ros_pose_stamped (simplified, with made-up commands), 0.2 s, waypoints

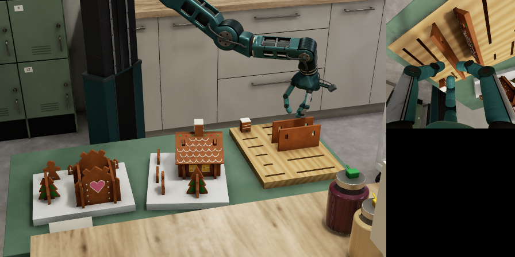R 581 150 139, -17 -20 -97, -22 -95 23, 26, tips 0 -22 153, 18 11 153, -18 11 153. Base. Camera 1235 -1546 1030, -47 74 -47, 84 53 -1
pose: {position: {x: 0.5813, y: 0.1499, z: 0.1386}, orientation: {x: 0.984, y: -0.119, z: -0.072, w: 0.110}}
gripper: {position: 0.0261}
thumb: {thumb_x: 0.0000, thumb_y: -0.0217, thumb_z: 0.1525}
index: {index_x: 0.0184, index_y: 0.0106, index_z: 0.1529}
middle: {middle_x: -0.0182, middle_y: 0.0105, middle_z: 0.1528}
base: {forward: 0.0000, left: 0.0000, turn_left: 0.000}

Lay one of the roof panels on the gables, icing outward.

pose: {position: {x: 0.5815, y: 0.1495, z: 0.1386}, orientation: {x: 0.984, y: -0.119, z: -0.072, w: 0.109}}
thumb: {thumb_x: 0.0000, thumb_y: -0.0218, thumb_z: 0.1525}
index: {index_x: 0.0181, index_y: 0.0110, index_z: 0.1529}
middle: {middle_x: -0.0179, middle_y: 0.0109, middle_z: 0.1529}
base: {forward: 0.0002, left: 0.0000, turn_left: 0.000}
